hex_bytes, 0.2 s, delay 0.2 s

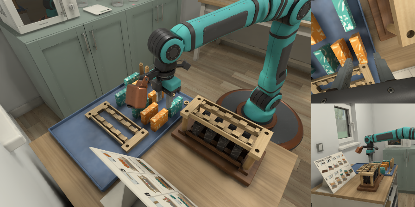R 26 484 506, 0 100 0, 66 0 -75, 42. Camera 1436, -1 70 71, 100 1 0

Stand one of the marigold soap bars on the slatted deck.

7F57F687D8097F77F69E2
